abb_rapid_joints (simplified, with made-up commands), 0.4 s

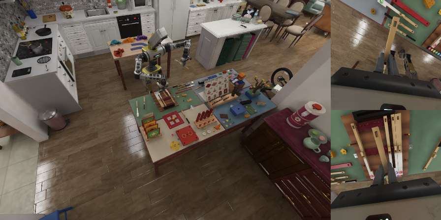R joints 92 41 -97 94 91 -84 64, 475 -186 171, 0 0 -100, -18 -98 0, 11. L joints 109 69 -94 123 103 -98 55, 350 271 283, 0 0 -100, 0 -100 0, 11. Torso joints 455. Base. Camera 1416 -962 1407, -45 40 -80, 63 77 3
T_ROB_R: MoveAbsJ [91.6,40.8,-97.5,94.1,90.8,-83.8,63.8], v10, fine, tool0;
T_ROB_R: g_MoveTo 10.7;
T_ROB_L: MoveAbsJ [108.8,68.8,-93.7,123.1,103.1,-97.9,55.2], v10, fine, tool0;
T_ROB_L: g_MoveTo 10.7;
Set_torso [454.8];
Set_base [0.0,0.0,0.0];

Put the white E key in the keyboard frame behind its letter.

T_ROB_R: MoveAbsJ [89.7,36.4,-97.5,87.6,90.2,-82.6,63.4], v80, fine, tool0;
T_ROB_R: g_MoveTo 0.1;
T_ROB_L: MoveAbsJ [108.8,68.8,-93.7,123.1,103.1,-97.9,55.1], v10, fine, tool0;
T_ROB_L: g_MoveTo 0.0;
